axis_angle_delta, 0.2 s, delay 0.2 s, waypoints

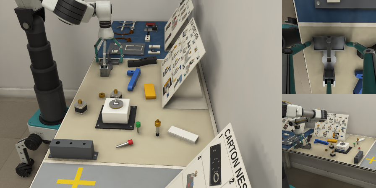R 376 37 16, 1 -7 -100, 93 -37 3, 152, tips 0 -78 199, 65 37 199, -82 47 200. Base. Camera 848 -1228 686, -19 82 -55, 98 21 -1

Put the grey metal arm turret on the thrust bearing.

position: 0.0 0.0 -0.1; rotation: -0.22 -0.04 0.97 0.9; gripper: 12.8; thumb: 0.0 1.9 0.2; index: -1.5 -0.9 0.1; middle: 0.3 -0.2 0.0
base: 0.0 0.0 0.0
